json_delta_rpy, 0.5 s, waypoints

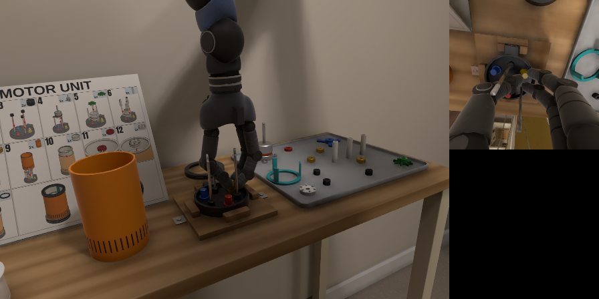R 548 -83 56, 0 -1 -100, -30 -95 1, 1, tips 0 -13 177, 15 15 178, -15 7 176. Base. Camera 163 308 307, 68 -66 -32, -71 -70 -7

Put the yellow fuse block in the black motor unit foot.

{"arm": {"position": {"x": 0.1, "y": -0.2, "z": -0.8}, "rotation": {"roll": 0.1, "pitch": 0.1, "yaw": 0.0}, "grip": 0.12, "thumb": {"thumb_x": 0.0, "thumb_y": -7.9, "thumb_z": 0.2}, "index": {"index_x": 0.0, "index_y": 7.5, "index_z": 0.7}, "middle": {"middle_x": 0.0, "middle_y": 10.5, "middle_z": 1.9}}}
